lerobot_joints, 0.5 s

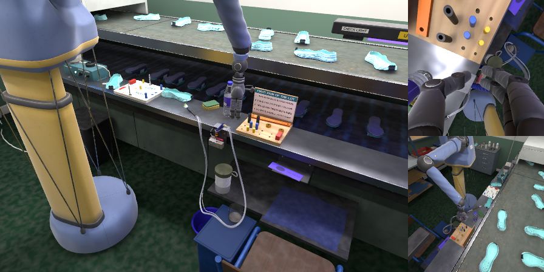R joints 68 100 -115 95 -47 -2 -102, 270 -867 855, -6 -1 -100, -99 -12 7, 20, tips 0 -22 176, 15 21 178, -15 20 178. Torso joints 914. Base. Camera -1011 -1080 1562, 80 24 -55, 30 -96 1
{"j1.pos": 67.9, "j2.pos": 99.8, "j3.pos": -114.9, "j4.pos": 95.3, "j5.pos": -46.7, "j6.pos": -1.7, "j7.pos": -102.3, "grip.pos": 13, "thumb_x.pos": 0.0, "thumb_y.pos": -21.8, "thumb_z.pos": 176.4, "index_x.pos": 15.2, "index_y.pos": 21.0, "index_z.pos": 178.3, "middle_x.pos": -15.2, "middle_y.pos": 20.2, "middle_z.pos": 177.8, "t1.pos": 914.4, "forward.pos": 0.0, "left.pos": 0.0, "turn_left.pos": 0.0}

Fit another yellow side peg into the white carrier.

{"j1.pos": 64.5, "j2.pos": 96.6, "j3.pos": -115.5, "j4.pos": 85.5, "j5.pos": -42.7, "j6.pos": 4.1, "j7.pos": -109.5, "grip.pos": 13, "thumb_x.pos": 0.0, "thumb_y.pos": -21.3, "thumb_z.pos": 176.5, "index_x.pos": 15.2, "index_y.pos": 21.2, "index_z.pos": 178.2, "middle_x.pos": -15.2, "middle_y.pos": 20.0, "middle_z.pos": 177.9, "t1.pos": 914.4, "forward.pos": 0.0, "left.pos": 0.0, "turn_left.pos": 0.0}
